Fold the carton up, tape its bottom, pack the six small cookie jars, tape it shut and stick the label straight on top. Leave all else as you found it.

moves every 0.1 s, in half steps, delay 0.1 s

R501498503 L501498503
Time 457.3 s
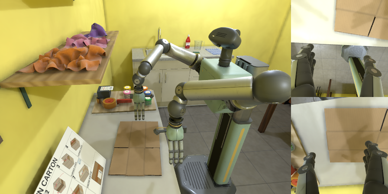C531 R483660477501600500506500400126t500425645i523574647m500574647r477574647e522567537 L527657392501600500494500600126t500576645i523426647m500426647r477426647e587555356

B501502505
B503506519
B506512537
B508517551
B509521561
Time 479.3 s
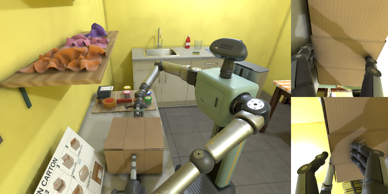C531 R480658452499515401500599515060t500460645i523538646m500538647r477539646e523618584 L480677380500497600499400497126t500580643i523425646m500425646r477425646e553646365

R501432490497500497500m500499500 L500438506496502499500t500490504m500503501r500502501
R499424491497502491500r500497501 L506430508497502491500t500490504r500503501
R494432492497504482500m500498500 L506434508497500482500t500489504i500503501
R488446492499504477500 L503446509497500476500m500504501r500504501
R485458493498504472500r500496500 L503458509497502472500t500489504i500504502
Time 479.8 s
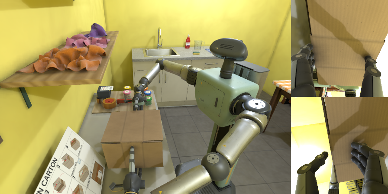C531 R479644452499515401508599515061t500460645i523538646m500539647r477540647e526615585 L480663380500498600492400498126t500578644i523424646m500424646r477424646e561635350

R483470493500506468500r500495500 L503468509497502470500t500489504m500505502r500505502
R483478493500506468500r500494500 L504476508498502468500i500505502r500505502
R481486494500508462500r500494500 L506482506498502461500t500489504m500505502
R478496497501510456500r500494500 L506486508497502457500t500489504m500505502r500505502
R478504497502510454500r500494500e485494487 L506488508498502453500m500505502r500505502
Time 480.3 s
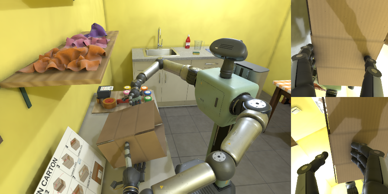C531 R474637452500517401538591516059t500460645i523538646m500538647r477540647e524613584 L480656380500498600462408498126t500576645i523426647m500425646r477425646e562629347

R480508496502510454500e483496486 L506492508498502453500
R482510496502510454500r500495501e485500487 L506492508498502455500
R482514496502512454500e487502489 L506492508498502453500
R484516497503512453500e487504489 L506494508498502453500
R486518498503512453500e486504485 L504496508498504453500
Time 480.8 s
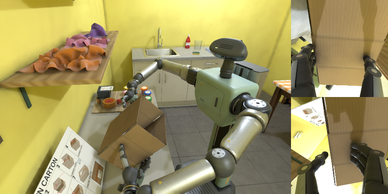C531 R469640453500520402571569514059t500460645i523538646m500538647r477537646e522613582 L481654380500498600429430499126t500575645i523426647m500426647r477426647e561626347

R488526498503512453500r500497501 L504498508498504453500t500492503
R490532497503512453500r500498501 L505500510500504454500e488504511
R492532498504514455500 L505504510500502454500e499510504
R495532496504514455500r500500501 L507506511498502453500m500503501e499506502
R494532498505510458500 L510506514497500457500t500493503r500503501
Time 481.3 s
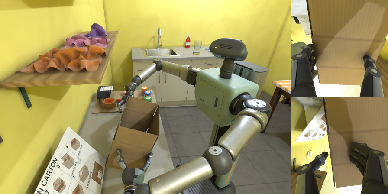C531 R464648455500523403596528506059t500460645i523538646m500538647r477535647e520615580 L481655380499499600404472499126t500575645i523427647m500427647r477427647e559625349

R491532503505508464500r500501501 L514506521495496463500i500502501r500502501
R484518510505502478500 L524502535491488476500m500502501
R481508515505496491500r500502501 L538498546485484489500
R479502514505494497500r500503501 L547496551479482493500i500501500m500501501
R477502514507492498500 L547494555477480495500i500499499r500502501e604556445
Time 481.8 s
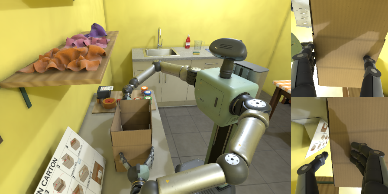C531 R460655459504525403600501505059t500460645i523538646m500538647r477535646e518616579 L485657385489507599401500489126t500575645i523428648m500427647r477427647e571625338

R473502512506492500500r500504501 L546492559477480495500i500498499e599552460
R472502514506490500500r500505501 L548490568475476494500m500499499r500502501
R470502516506488500500r500506501 L551492577471472491500t500493503
R470500516508488502500r500508502 L553490584472470489500i500499500m500498499
R470502514508488502500r500509502 L551492590474470490500t500494502
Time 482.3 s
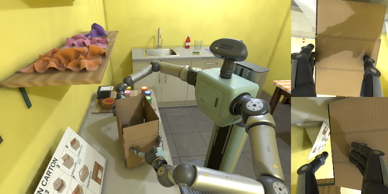C531 R452656465514529405599500515059t500460645i523538646m500538647r477533646e513615573 L497657399466532588407502464126t500575646i523427647m500428647r477425647e600638327

R474500510506486502500r500510502 L548492593475470488500
R477500507506486502500r500511502 L543494596476470484500r500504501
R480500504508488502500r500512502 L538492596478470483500t500495502
R482502503508488502500r500514502 L535492600478472483500
R485500501506486502500r500515502 L530492598479474481500t500495502
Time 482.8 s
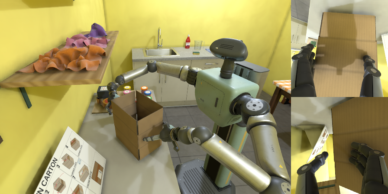C531 R443657471526533409596500527059t500460645i523538646m500538647r477532646e506612562 L509657422448557563424503435126t500574646i523426647m500426647r477425646e599636327

R487500500506486502500r500516502 L525492598481472481500t500495502
R492500499506488502500r500518502 L521492599483472480500e336394605
R496498499506488502500r500519502e488494473 L519490603484474478500r500504502e355352626
R499498497505488504500r500520502e483500455 L516490602484472478500t500496501e385330644
R501500498505486504500r500522502 L512494599486472479500r500505502e425340656
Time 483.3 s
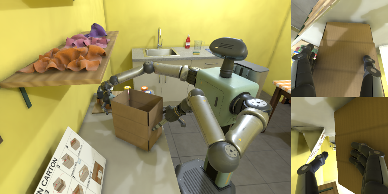C531 R438658473535536413593500537059t500460645i523538646m500538647r477532646e500610551 L516656443446575539444503417126t500575645i523426647m500426647r477425646e558612350

R502496492505486504500r500523501 L507494597486470477500e454354662
R506500494507488504500r500523501 L501494595489470475500r500507502e483376658
R508502494505488504500r500524500 L498494585492474479500t500497501r500508503e501408635
R508502494503490503500r500525500 L494494572493480483500e509438610
R509508492504494501500r500525500 L492502550495486488500t500497501r500510504e508464578
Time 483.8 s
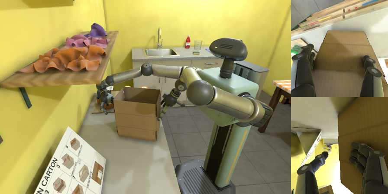C531 R436658475544540419588500548059t500460645i523538646m500538647r477533647e496611539 L520656468458589515472502404126t500575645i523426647m500426647r477423645e547575391

R509518492r500526499 L494514525497494495500r500510504e504486541
R509520492501498503500 L493514508r500510504e501496517
Rr500525499 L492508499t500496502r500510504
R511506493r500526499 Lr500510504
Rr500526498
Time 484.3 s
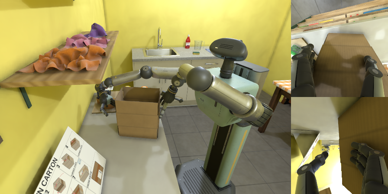C531 R436661475548541422585500552059t500460645i523538646m500538647r477536647e495614534 L520658478464593507482501402126t500577644i523426647m500426647r477425646e549569403

L492502498502502501500t500494503
Rr500527498
Lt500493503
R504502495r500528498 L499502497r500508503
R495502496 L508502496t500492504e504494495
R483498507499502504500t500504500i500497501m500496500r500501501 L512496495r500507503e511482497
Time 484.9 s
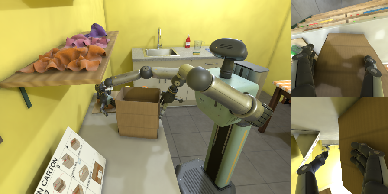C531 R436662475548541422585499552059t500460645i523538646m500538647r477539647e495614534 L520659478463593508482501402126t500577644i523426647m500426647r477427647e549570403

R474488527492508506500t500507500i500493501m500493500r500490500 L514486496t500493503r500506502e514478496
R480486538483514507500t500510500i500490500m500490500r500489500 L516480497t500499500r500503501e516478497
R496496539477520507500t500512500i500489500m500489500r500492500 L515480499t500503498r500496498e516478497
R509504530470524507500t500512500i500488500m500488500r500493500 L515480499t500505498r500493498e516480497
R512506529466528508500t500512500i500488500m500488500r500490500 L515478499t500504498r500494498e512484495
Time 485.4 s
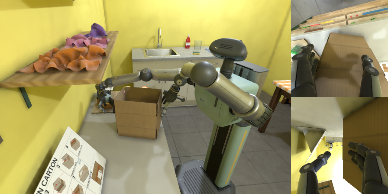C531 R430661481539534414590508543042t500469645i523529647m500528647r477540647e496618538 L523656477463593508481501402126t500571647i523426647m500426647r477433649e553563402

R512508527464530507500t500512500i500488500m500489500r500489500 L514478496
R512508527463530509500t500505500i500494500m500494500r500488500 L514478494r500498499
R512506527468528509500t500506500i500495500m500496500r500488500 L514480496r500499499
R508502520479520506500t500503500r500488500 L509488497
Rt500503499i500498499m500498499r500499499
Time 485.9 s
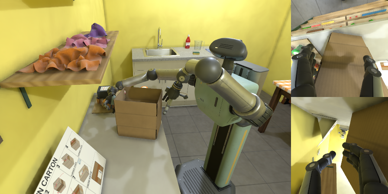C531 R432663489512506401596524514016t500482645i523516647m500515647r477524647e509631565 L527650476463593508481501402126t500575645i523426647m500426647r477426647e556559401

Rt500511496i500494498m500494498r500496498
Rt500501500i500499500m500499500r500497500
R503498499i500501501 L503498499
Rr500497501
R504494499m500502500r500497500 L504496501
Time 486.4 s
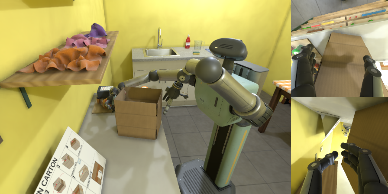C531 R432663490509503400596526509008t500487644i523513646m500512646r477517647e511634567 L527650476463593508481501402126t500575645i523426647m500426647r477426646e556559401

R503490499m500501500e496496492 L503492499e499494502
R503482499e494486492 L503484499e499484502
R503474499e496478492 L503474499e499476502
R504466499e496470494 L504466499e497470501
R504458499e496464494 L503460499e497464501
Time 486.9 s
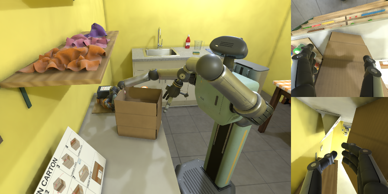C531 R432660490509503400596526509011t500485645i523514647m500514647r477515647e511631567 L527646476463593508481501402126t500575645i523426647m500426647r477426646e557556401

R504450499e497458497 L503452499e500458500
R503448499e497456497 L503448497e503458499
R503452499e497458495 L503452499e500460500
R503456497e497460495 L503456499e497462501
R503456499e497460495 L503458499e497460501
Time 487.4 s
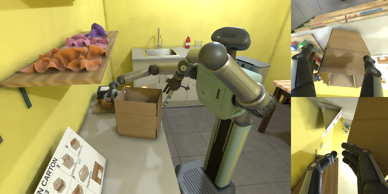C531 R432647490509503400596526509011t500485645i523514647m500514647r477514647e511619568 L527634476463593508481501402126t500575645i523426647m500426647r477426646e557544400

R504456499e496462494 L504460499e497462501
R504458499e496462494 L504462499e497462501
R504458499e496462494 L503458499e497460501
R504456499e496460494 L503456497e499460502
R503456499e496460494 L503456497e497462501
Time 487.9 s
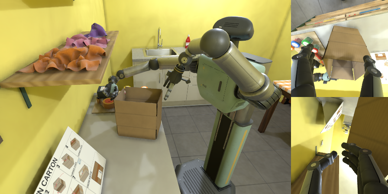C531 R432636490509503400596526509011t500485645i523514647m500514647r477514647e511608568 L527623476463593508481501402126t500575645i523426647m500426647r477426646e557533400

R503458497e496462494 L504460499e497462503
R503456499e496460494 L503458499e497462501
R504458499e496462494 L503460499e497462501
R504456499e497460495 L503456499e499460502
R503458497e496462494 L504458499e497462501
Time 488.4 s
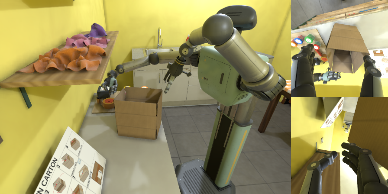C531 R432625490509503400596526509011t500485645i523514647m500514647r477514647e511596568 L527611476463593508481501402126t500575645i523426647m500426647r477426646e557522400

R503454499e496460494 L504456499e497462501
R504456499e496462494 L503460499e497462501
R504458499e496462494 L503460499e499462502
R503460499e496464492 L503460497e497462501
R503460497e496462492 L505460497e497462501
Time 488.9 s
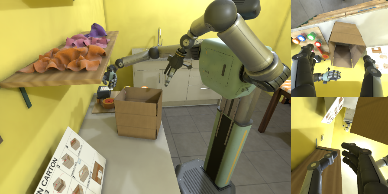C531 R432614490509503400596526509011t500485645i523514647m500514647r477514647e511585568 L527600476463593508481501402126t500575645i523426647m500426647r477426646e557511400

R505458497e496462494 L504460499e497462501
R504456499e496460494 L503458499e497462501
R504458499e496462494 L503458499e497462501
R504458499e496462494 L503460499e497462501
R505456497e496460494 L504458499e497462501
